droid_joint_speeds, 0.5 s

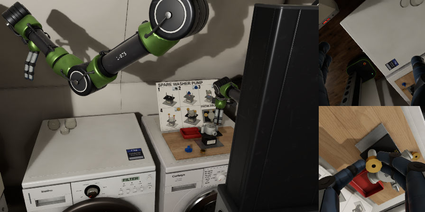R joints -10 20 72 -22 -62 -141, 636 -154 135, -5 2 -100, -91 41 5, 19, tips 0 -18 145, 12 16 145, -12 20 147. L joints 54 49 77 49 -112 114, 517 680 467, 10 2 -99, 81 -58 7, 126, tips 0 75 145, 12 -74 147, -12 -74 147. Torso joints 837. Base. Camera -576 375 772, 91 -15 -40, -15 -99 3

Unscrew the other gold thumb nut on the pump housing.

[-0.09, 0.18, -0.27, -0.46, -0.65, 1.31, 0.74, 0.000, -0.020, 0.002, 0.000, 0.020, 0.004, 0.000, 0.016, 0.002, 0.00, 0.00, -0.01, 0.00, 0.00, 0.00, 0.00, 0.000, 0.000, 0.000, 0.000, 0.000, 0.000, 0.000, 0.000, 0.000, 0.000, 0.000, 0.000, 0.000]
